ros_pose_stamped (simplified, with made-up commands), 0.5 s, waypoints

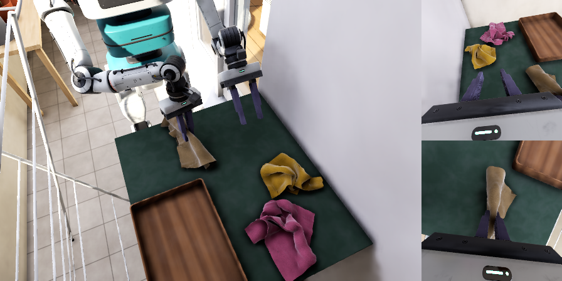R 517 34 54, 22 0 -98, 19 -98 5, 15. L 591 236 135, 71 0 -71, 0 -100 1, 50. Base. Camera 1050 -75 784, -54 19 -82, 38 92 -3
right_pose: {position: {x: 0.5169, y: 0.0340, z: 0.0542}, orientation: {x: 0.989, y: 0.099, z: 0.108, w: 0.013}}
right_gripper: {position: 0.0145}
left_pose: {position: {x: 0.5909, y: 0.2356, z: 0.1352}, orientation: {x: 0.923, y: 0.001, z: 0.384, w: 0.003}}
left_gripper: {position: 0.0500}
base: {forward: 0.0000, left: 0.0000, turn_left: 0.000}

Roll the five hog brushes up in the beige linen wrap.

right_gripper: {position: 0.0077}
left_pose: {position: {x: 0.5908, y: 0.2358, z: 0.1355}, orientation: {x: 0.923, y: 0.001, z: 0.384, w: 0.003}}
base: {forward: -0.0001, left: 0.0000, turn_left: 0.000}
